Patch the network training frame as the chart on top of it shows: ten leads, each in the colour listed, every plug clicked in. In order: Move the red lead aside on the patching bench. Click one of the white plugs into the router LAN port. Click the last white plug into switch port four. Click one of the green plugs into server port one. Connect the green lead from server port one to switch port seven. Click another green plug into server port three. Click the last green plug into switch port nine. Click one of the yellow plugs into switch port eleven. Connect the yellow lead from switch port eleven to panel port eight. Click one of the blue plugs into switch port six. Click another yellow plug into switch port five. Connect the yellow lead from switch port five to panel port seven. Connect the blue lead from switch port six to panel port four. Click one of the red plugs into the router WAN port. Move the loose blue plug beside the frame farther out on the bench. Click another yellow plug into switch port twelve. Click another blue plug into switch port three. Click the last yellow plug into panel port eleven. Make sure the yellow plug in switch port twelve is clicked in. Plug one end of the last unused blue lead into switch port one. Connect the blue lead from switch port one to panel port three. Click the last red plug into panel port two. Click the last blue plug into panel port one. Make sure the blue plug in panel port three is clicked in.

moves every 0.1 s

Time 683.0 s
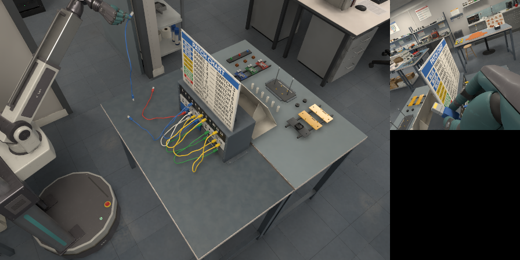C553 R416696575581550532537500407000t514537622i517560622m507533570r492528564l483531556e352688566

hold
hold
hold
hold
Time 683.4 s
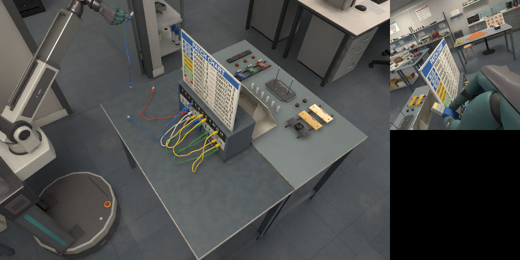C553 R416696575581550532537500407000t514537622i517560622m507533570r492528564l483531556e352688566

hold
hold
hold
hold
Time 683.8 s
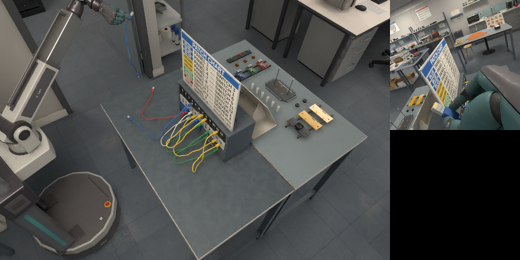C553 R416696575581550532537500407000t514537622i517560622m507533570r492528564l483531556e352688566

hold
hold
hold
hold
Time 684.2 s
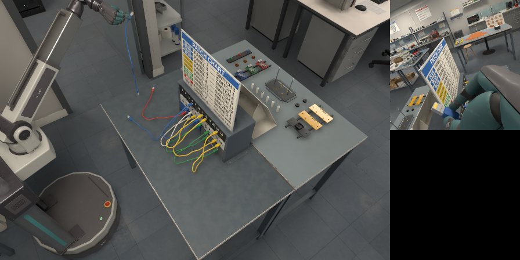C553 R416696575581550532537500407000t514537622i517560622m507533570r492528564l483531556e352688566

hold
hold
hold
hold
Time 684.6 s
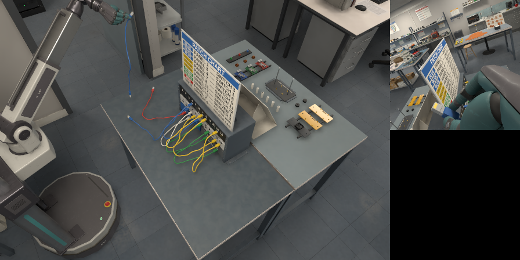C553 R416696575581550532537500407000t514537622i517560622m507533570r492528564l483531556e352688566

hold
hold
hold
hold
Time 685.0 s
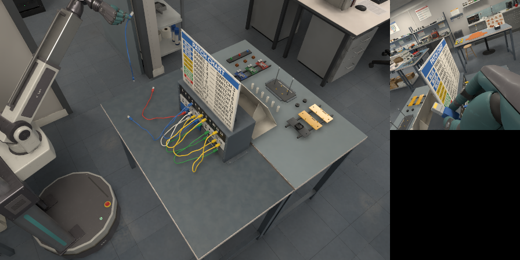C553 R416696575581550532537500407000t514537622i517560622m507533570r492528564l483531556e352688566

hold
hold
hold
hold
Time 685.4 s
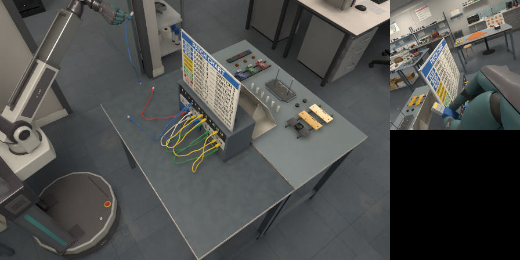C553 R416696575581550532537500407000t514537622i517560622m507533570r492528564l483531556e352688566

hold
hold
hold
hold
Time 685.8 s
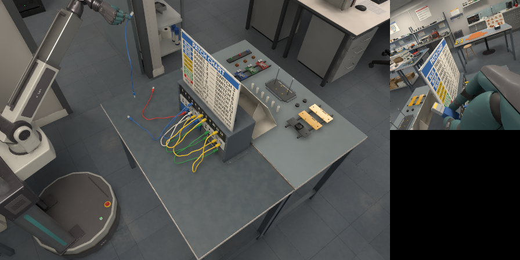C553 R416696575581550532537500407000t514537622i517560622m507533570r492528564l483531556e352688566

hold
hold
hold
hold
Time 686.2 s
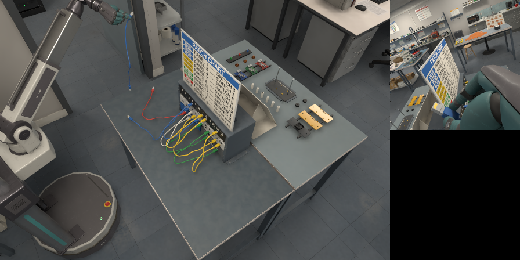C553 R416696575581550532537500407000t514537622i517560622m507533570r492528564l483531556e352688566

hold
hold
hold
hold
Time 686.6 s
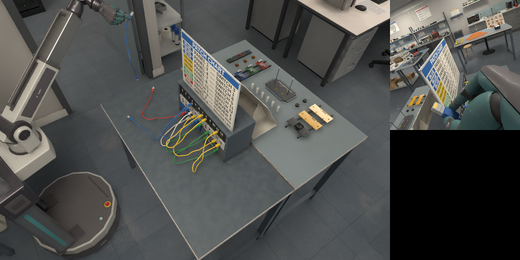C553 R416696575581550532537500407000t514537622i517560622m507533570r492528564l483531556e352688566

hold
hold
hold
hold
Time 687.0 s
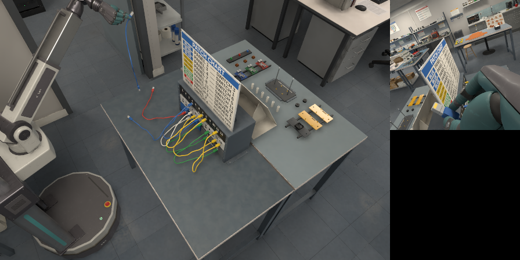C553 R416696575581550532537500407000t514537622i517560622m507533570r492528564l483531556e352688566

hold
hold
hold
hold
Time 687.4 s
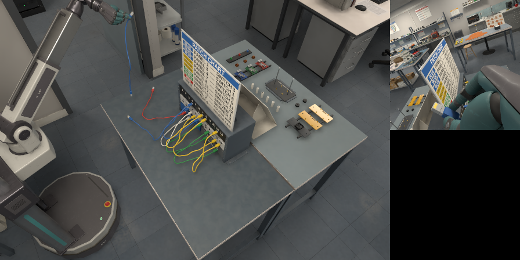C553 R416696575581550532537500407000t514537622i517560622m507533570r492528564l483531556e352688566

hold
hold
hold
hold
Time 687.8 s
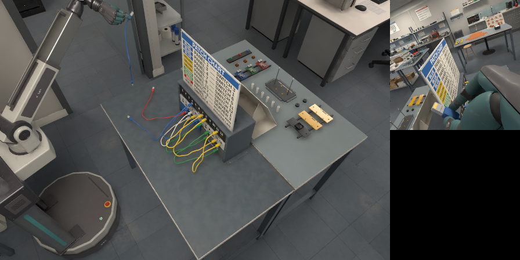C553 R416696575581550532537500407000t514537622i517560622m507533570r492528564l483531556e352688566

hold
hold
hold
hold
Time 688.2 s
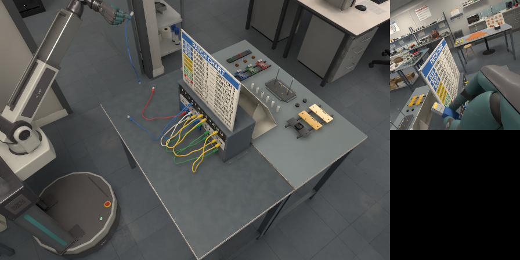C553 R416696575581550532537500407000t514537622i517560622m507533570r492528564l483531556e352688566

hold
hold
R502502499500500501500
R504514494499499503500
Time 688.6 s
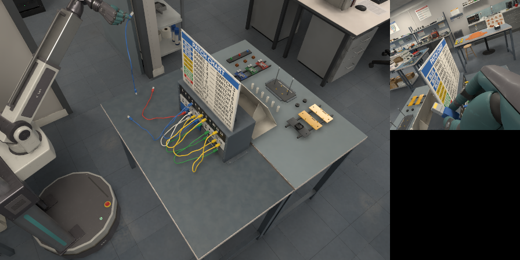C553 R416697575580550532537500407000t514537622i517560622m507533570r492528564l483531556e352688566

R507527488498499505500
R509536482497499506500
R509541479497498507500t503515494i501487496
R510543477497498508500t503518492i502484495
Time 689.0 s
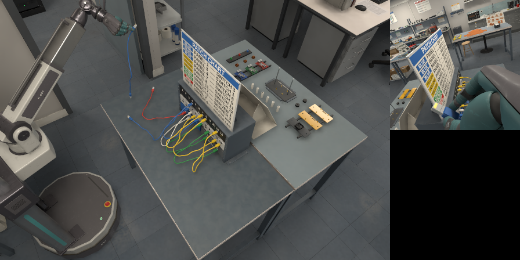C553 R419712568575558532539500408000t514537622i516560622m507533570r492528564l483531556e356698559

R511543476496498508500t504521491i503481494
R510542476497498508500t504523489i504478492
R510542476497498507500t505526487i505474490
R510541475497497507500t505528485i505471488
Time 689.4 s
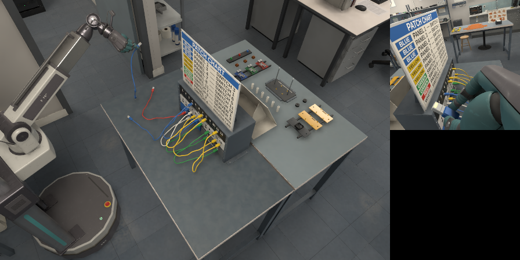C553 R423731557567567531542500409000t514537621i516560622m507533570r492528564l483531556e361711549

R510541474497497507500
R511541474497497506500
R511541473497497506500
R511540473497497506500
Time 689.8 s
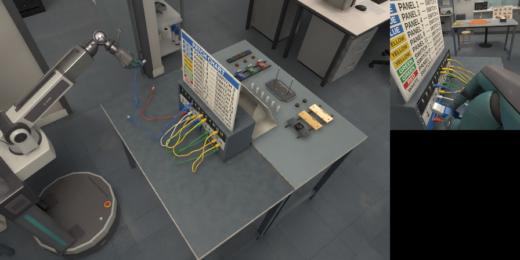C553 R427750546559574532547500412000t514538621i517560622m507533570r492528564l483531556e365724537

R511540473497497505500
R511541473497496505500
R511542476497496505500
R513543484497495505500
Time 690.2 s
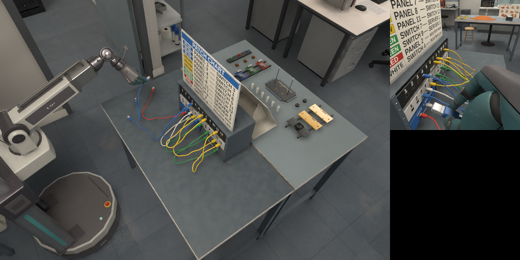C553 R432768534552579532552500415000t514538621i517560622m507533570r492528564l483531556e370738526

R515545494497494505500
R517546503497494504500
R517544509498493503500
R516539510498494503500
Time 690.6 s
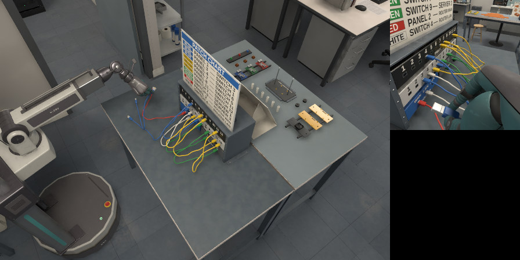C553 R438788535544583533560500420000t514538621i517560622m507533570r492528564l483531556e377752524

R513532509499495502500
R507518506499497501500
R502505502
Rt505524488i503475490
